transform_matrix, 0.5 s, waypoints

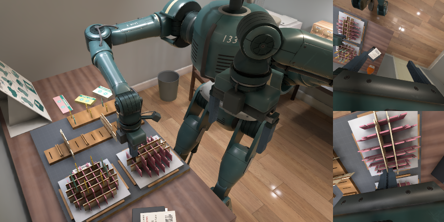R 439 -39 86, 0 0 -100, 15 99 0, 2. L 395 284 383, 0 0 -100, 0 100 0, 110. Base. Camera 778 477 771, -53 -56 -64, -73 69 0
right matrix: -0.988 0.154 0.001 0.439 0.154 0.988 0.001 -0.039 -0.001 0.001 -1.000 0.086; gripper: 0.002
left matrix: -1.000 -0.001 0.000 0.395 -0.001 1.000 -0.001 0.284 0.000 -0.001 -1.000 0.383; gripper: 0.110
base: 0.000 0.000 0.000

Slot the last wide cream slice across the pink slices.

right matrix: -0.988 0.154 0.025 0.440 0.154 0.988 -0.003 -0.039 -0.025 0.001 -1.000 0.078; gripper: 0.000
left matrix: -1.000 -0.001 0.000 0.395 -0.001 1.000 -0.001 0.284 0.000 -0.001 -1.000 0.382
